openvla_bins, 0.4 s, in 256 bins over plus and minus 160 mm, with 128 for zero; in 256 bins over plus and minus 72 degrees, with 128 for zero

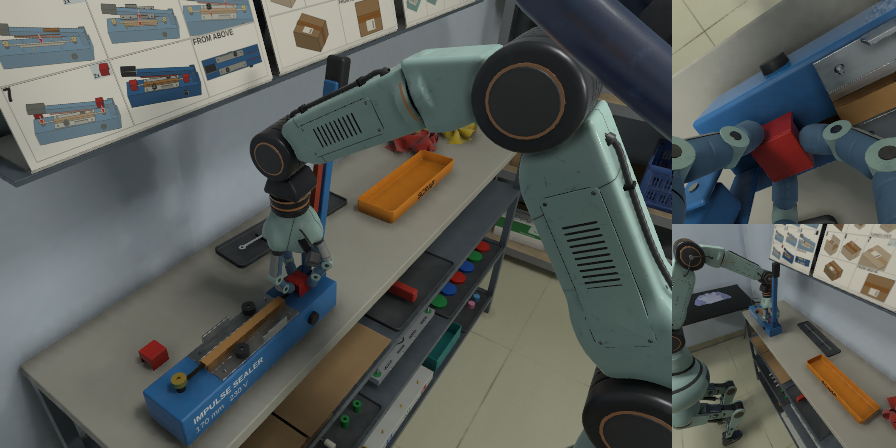R -66 93 853, 2 79 61, -99 -5 10, 29, tips 0 -24 147, 17 10 146, -21 13 147. Base. Camera 1489, 1 -82 -57

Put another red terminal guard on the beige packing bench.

128 126 128 128 128 128 22 128 135 124 121 124 123 135 123 122 128 128 128
